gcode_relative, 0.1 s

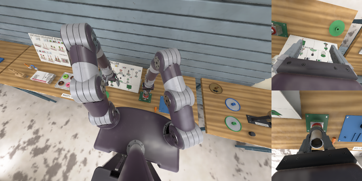R 390 -1 917, 0 0 -100, 22 -98 0, 38. L 348 298 1017, 0 0 -100, 0 100 0, 94. Base. Camera 4 16 1682, 43 10 -90, 23 -97 0

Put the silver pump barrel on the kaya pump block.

T1 G91 G1 X-0.3 Y-0.3 Z-2.9 A0.0 B0.0 C0.0 S29.1
